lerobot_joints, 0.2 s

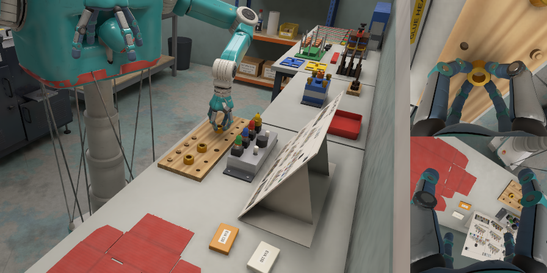R joints 97 60 -62 103 111 -104 -22, 416 -199 1242, 0 0 -100, 0 100 0, 126, tips 0 -73 123, 72 0 123, 0 72 123, -72 0 123. L joints 47 63 -76 119 -118 72 -16, 337 280 856, 0 0 -100, 9 -100 0, 27, tips 0 21 122, 21 0 122, 0 -20 123, -20 0 123. Torso joints 541. Base. Camera 1009 -571 1434, -57 65 -50, 73 68 6
{"right_j1.pos": 96.9, "right_j2.pos": 59.6, "right_j3.pos": -62.5, "right_j4.pos": 102.8, "right_j5.pos": 110.7, "right_j6.pos": -103.9, "right_j7.pos": -22.0, "right_grip.pos": 100, "right_thumb_x.pos": 0.0, "right_thumb_y.pos": -72.5, "right_thumb_z.pos": 123.2, "right_index_x.pos": 72.4, "right_index_y.pos": 0.0, "right_index_z.pos": 123.3, "right_middle_x.pos": 0.0, "right_middle_y.pos": 72.4, "right_middle_z.pos": 123.3, "right_ring_x.pos": -72.4, "right_ring_y.pos": 0.0, "right_ring_z.pos": 123.3, "left_j1.pos": 47.0, "left_j2.pos": 62.9, "left_j3.pos": -76.2, "left_j4.pos": 118.5, "left_j5.pos": -118.5, "left_j6.pos": 71.5, "left_j7.pos": -15.8, "left_grip.pos": 22, "left_thumb_x.pos": 0.0, "left_thumb_y.pos": 21.1, "left_thumb_z.pos": 122.3, "left_index_x.pos": 20.5, "left_index_y.pos": 0.0, "left_index_z.pos": 122.4, "left_middle_x.pos": 0.0, "left_middle_y.pos": -19.8, "left_middle_z.pos": 123.0, "left_ring_x.pos": -20.5, "left_ring_y.pos": 0.0, "left_ring_z.pos": 122.7, "t1.pos": 540.9, "forward.pos": 0.0, "left.pos": 0.0, "turn_left.pos": 0.0}

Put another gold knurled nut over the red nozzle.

{"right_j1.pos": 96.9, "right_j2.pos": 59.6, "right_j3.pos": -62.5, "right_j4.pos": 102.8, "right_j5.pos": 110.6, "right_j6.pos": -103.9, "right_j7.pos": -22.0, "right_grip.pos": 100, "right_thumb_x.pos": 0.0, "right_thumb_y.pos": -72.5, "right_thumb_z.pos": 123.2, "right_index_x.pos": 72.3, "right_index_y.pos": 0.0, "right_index_z.pos": 123.3, "right_middle_x.pos": 0.0, "right_middle_y.pos": 72.3, "right_middle_z.pos": 123.3, "right_ring_x.pos": -72.3, "right_ring_y.pos": 0.0, "right_ring_z.pos": 123.3, "left_j1.pos": 46.0, "left_j2.pos": 63.4, "left_j3.pos": -70.2, "left_j4.pos": 118.5, "left_j5.pos": -115.5, "left_j6.pos": 75.7, "left_j7.pos": 7.8, "left_grip.pos": 10, "left_thumb_x.pos": 0.0, "left_thumb_y.pos": 8.4, "left_thumb_z.pos": 116.3, "left_index_x.pos": 2.0, "left_index_y.pos": 0.0, "left_index_z.pos": 113.3, "left_middle_x.pos": 0.0, "left_middle_y.pos": -0.1, "left_middle_z.pos": 112.9, "left_ring_x.pos": -1.7, "left_ring_y.pos": 0.0, "left_ring_z.pos": 113.4, "t1.pos": 540.9, "forward.pos": -0.1, "left.pos": 0.0, "turn_left.pos": 0.0}
